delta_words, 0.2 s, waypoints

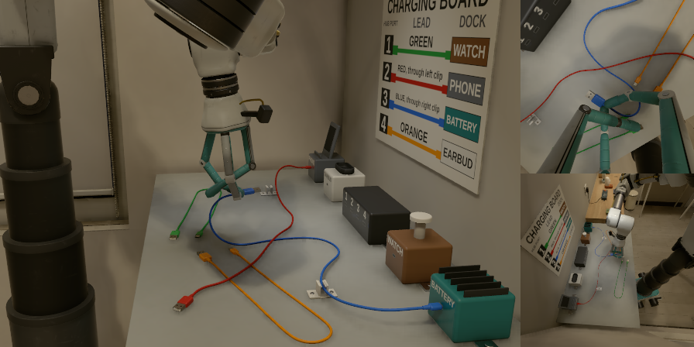R -35 304 882, 14 99 7, -89 16 -43, 31, tips 0 53 154, 6 -2 168, -5 -3 168. Base. Camera 362, 0 27 96, 100 0 0

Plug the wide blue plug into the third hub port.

R right 63 down 18 near 2 cw 8 tipleft 1 open 4t500500500i485498491m514500493 B500500500
